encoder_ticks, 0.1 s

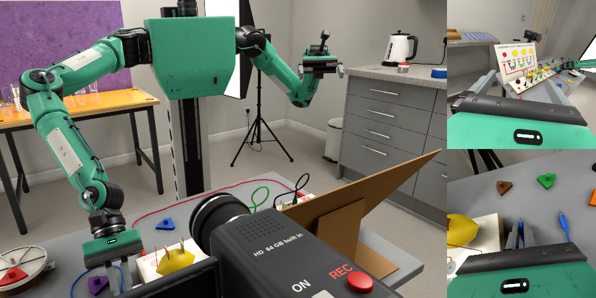R joints 78 39 -111 65 49 -20 -123, 832 -340 17, 72 9 -69, 12 -99 0, 11. L joints -13 46 29 142 -109 49 -4, 475 323 339, 85 -49 -18, -50 -86 -2, 110. Torso joints 613. Camera 1319 -284 507, -88 28 -38, 32 95 -3
2933,2489,780,2785,2603,1817,650,11,1895,2573,2379,3666,803,2602,2005,110,613

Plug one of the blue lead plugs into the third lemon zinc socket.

2960,2518,781,2835,2602,1788,654,0,1894,2572,2381,3667,804,2602,2004,110,613
